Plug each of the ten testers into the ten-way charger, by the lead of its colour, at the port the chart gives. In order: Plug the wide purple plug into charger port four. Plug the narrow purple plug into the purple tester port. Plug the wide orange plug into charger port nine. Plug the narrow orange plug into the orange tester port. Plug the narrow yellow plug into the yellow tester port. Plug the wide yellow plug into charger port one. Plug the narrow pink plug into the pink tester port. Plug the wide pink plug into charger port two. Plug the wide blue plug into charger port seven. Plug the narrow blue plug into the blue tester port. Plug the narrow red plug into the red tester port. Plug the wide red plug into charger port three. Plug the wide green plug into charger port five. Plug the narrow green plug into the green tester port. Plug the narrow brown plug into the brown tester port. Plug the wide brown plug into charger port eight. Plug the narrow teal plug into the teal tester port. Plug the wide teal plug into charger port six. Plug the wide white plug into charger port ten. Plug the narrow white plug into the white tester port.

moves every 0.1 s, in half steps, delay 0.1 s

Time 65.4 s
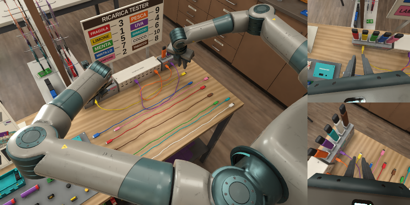C553 R542701462522592532583500444023e610617442 L432692391468592524559500581023e434612295

R514520505 L541484386499448499500
R511518503500502500500 L542488385499448499500
R511518503500502500500 L542492388499448499500
R508514500 L537492402499456501500
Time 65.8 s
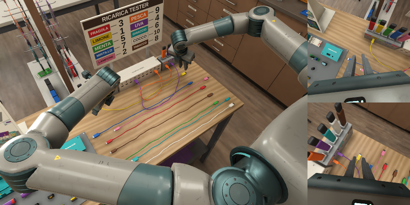C553 R544705463522592532582500443023e611619442 L438689374464592515535499594023e433610287

R507512501500502500500 L530494420497464500500
L519496449497476500500
L511498472
hold
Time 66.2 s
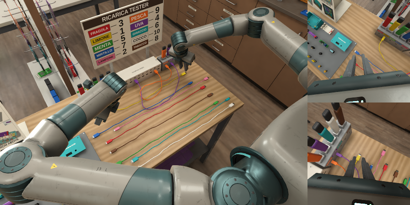C553 R545707463523592532582500442023e611620442 L442688362462592507517499598023e432610282

hold
L504498499500500500500
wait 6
R504498499
hold
hold
R503498500
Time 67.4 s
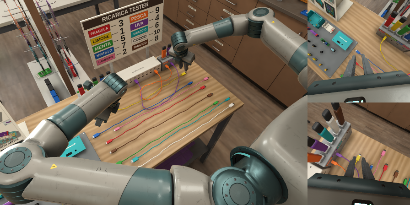C553 R545707463523592532582500442023e612620442 L442689362462592506516500599023e432610282

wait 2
R503506500500508500500
R504516501501516501500
R504528504501526501500
R504536507500534500500
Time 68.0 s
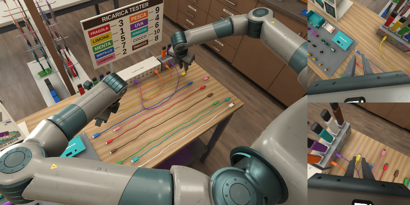C553 R545708463524592531580500440023e611621442 L442689362462592506516500599023e432610282

R504540507499536501500
R503542506499536501500
R504542504501528501500
R504544501501520501500
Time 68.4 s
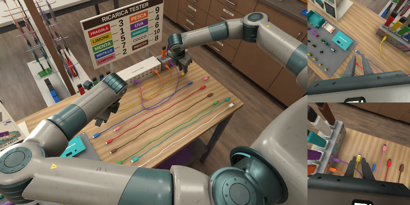C553 R545713465529592526568500426023e607626440 L442689362462592506516500599023e432610282

R503536500
R503524500
R503512500
hold
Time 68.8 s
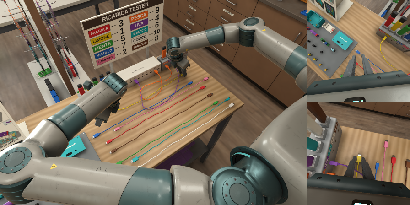C553 R545720465531592524561500421023e605630439 L442689362462592506516500599023e432610282

R503502500500500500477
hold
hold
hold
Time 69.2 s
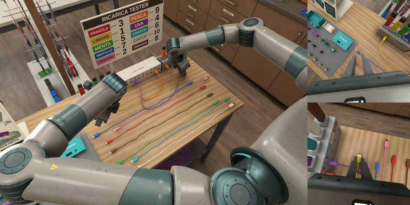C553 R545720465531592524561500421015e605630439 L442688362462592507516500599023e432610282

hold
hold
R494480497501496501500
R486456492501492501500
R476424485500480500500
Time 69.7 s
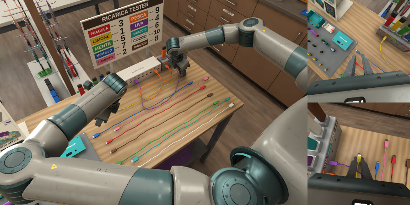C553 R545719465530592524562500421015e605630439 L442689362462592506516500599023e432610282

R467400479500468500500 L503496497
R460386475500458500500
R456382474500452500500
R446394470500450500500
